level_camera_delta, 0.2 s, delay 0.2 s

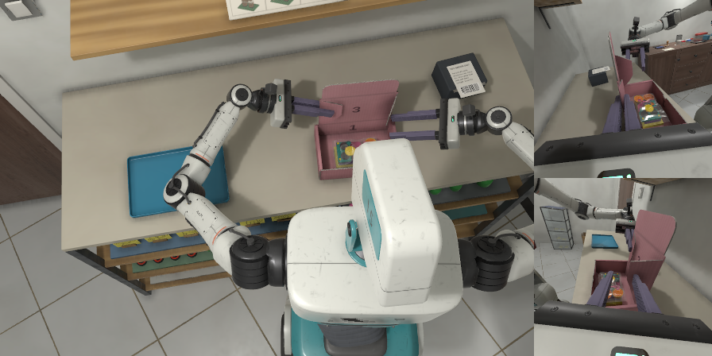R 266 1246 652, -93 34 15, 16 0 99, 45. L 87 1246 710, 94 34 0, 0 0 -100, 7. Base. Camera 2240, -7 92 38, 100 7 0

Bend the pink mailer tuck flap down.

R546464537499483494530 L501501489515501501494 B500500500
